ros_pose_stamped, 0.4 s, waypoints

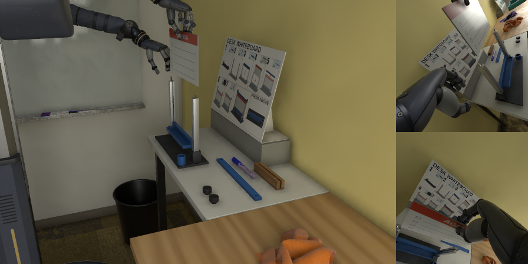R 488 33 419, 13 -8 -99, 98 -14 14, 0, tips 15 38 124, 25 50 125, 6 54 125, -10 43 56, -22 42 51. L 492 278 257, 20 -25 -95, -60 73 -32, 36, tips 15 -21 124, 21 -72 125, 4 -72 125, -12 -73 122, -27 -75 109. Camera 19 -1165 571, 37 85 -36, 92 -40 0
right_pose: {position: {x: 0.4876, y: 0.0327, z: 0.4189}, orientation: {x: 0.753, y: 0.653, z: 0.024, w: 0.071}}
right_gripper: {position: 0.0000}
right_thumb: {thumb_x: 0.0149, thumb_y: 0.0380, thumb_z: 0.1241}
right_index: {index_x: 0.0250, index_y: 0.0503, index_z: 0.1251}
right_middle: {middle_x: 0.0062, middle_y: 0.0539, middle_z: 0.1252}
right_ring: {ring_x: -0.0098, ring_y: 0.0426, ring_z: 0.0561}
right_little: {little_x: -0.0218, little_y: 0.0415, little_z: 0.0507}
left_pose: {position: {x: 0.4918, y: 0.2777, z: 0.2566}, orientation: {x: -0.334, y: 0.928, z: -0.154, w: 0.054}}
left_gripper: {position: 0.0363}
left_thumb: {thumb_x: 0.0149, thumb_y: -0.0208, thumb_z: 0.1240}
left_index: {index_x: 0.0209, index_y: -0.0722, index_z: 0.1251}
left_middle: {middle_x: 0.0039, middle_y: -0.0719, middle_z: 0.1252}
left_ring: {ring_x: -0.0125, ring_y: -0.0726, ring_z: 0.1217}
left_little: {little_x: -0.0272, little_y: -0.0749, little_z: 0.1093}

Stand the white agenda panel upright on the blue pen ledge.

right_pose: {position: {x: 0.4848, y: 0.0370, z: 0.4122}, orientation: {x: 0.753, y: 0.654, z: 0.024, w: 0.070}}
right_thumb: {thumb_x: 0.0183, thumb_y: 0.0540, thumb_z: 0.1180}
right_index: {index_x: 0.0215, index_y: 0.0422, index_z: 0.1216}
right_middle: {middle_x: 0.0054, middle_y: 0.0479, middle_z: 0.1218}
right_ring: {ring_x: -0.0099, ring_y: 0.0428, ring_z: 0.0560}
right_little: {little_x: -0.0214, little_y: 0.0415, little_z: 0.0506}
left_pose: {position: {x: 0.4916, y: 0.2764, z: 0.2575}, orientation: {x: -0.334, y: 0.928, z: -0.154, w: 0.055}}
left_gripper: {position: 0.0360}
left_thumb: {thumb_x: 0.0153, thumb_y: -0.0211, thumb_z: 0.1239}
left_ring: {ring_x: -0.0124, ring_y: -0.0727, ring_z: 0.1218}
left_little: {little_x: -0.0272, little_y: -0.0751, little_z: 0.1093}
